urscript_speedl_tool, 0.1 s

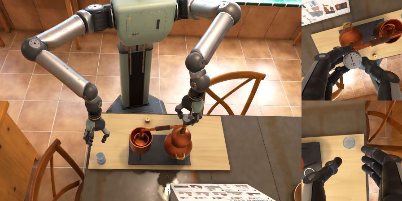R -204 1202 573, 0 94 -33, -100 -1 -2, 41, tips 0 -30 145, 23 28 147, 0 29 146, -23 29 147. L 217 990 590, -4 100 -9, -95 -1 31, 34, tips 0 28 145, 23 -10 147, 0 -24 146, -23 -8 147. Base. Camera 2164, 4 82 56, 100 -5 0

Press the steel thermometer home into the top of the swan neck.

speedl(in_tool([0.000, 0.000, 0.000, 0.00, 0.00, 0.00]), a=5) # right
rq_move(171) # right
set_thumb([0.000, 0.000, 0.000]) # right
set_index([0.000, 0.000, 0.000]) # right
set_middle([0.000, 0.000, 0.000]) # right
set_ring([0.000, 0.000, 0.000]) # right
speedl(in_tool([-0.003, -0.007, 0.043, 0.00, 0.00, 0.00]), a=5) # left
rq_move(217) # left
set_thumb([0.000, 0.000, 0.000]) # left
set_index([0.000, 0.000, 0.000]) # left
set_middle([0.000, 0.000, 0.000]) # left
set_ring([0.000, 0.000, 0.000]) # left
set_base([0.000, 0.000, 0.00])
